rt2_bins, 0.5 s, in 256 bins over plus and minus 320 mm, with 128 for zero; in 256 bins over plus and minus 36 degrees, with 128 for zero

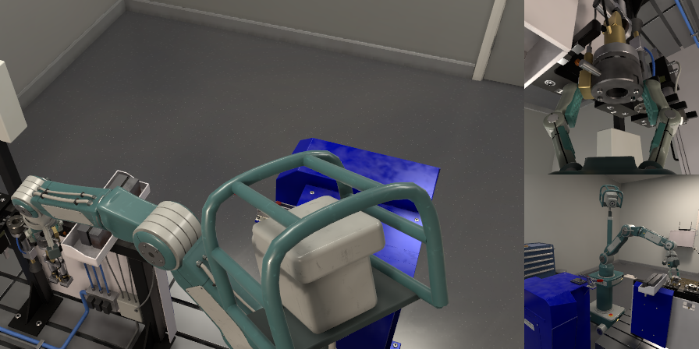R 667 -140 1004, 29 -21 -93, 62 79 1, 50. Base. Camera -130 547 2109, 25 -67 -70, -94 -35 0

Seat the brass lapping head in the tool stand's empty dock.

0 128 119 121 128 128 128 107 128 128 128
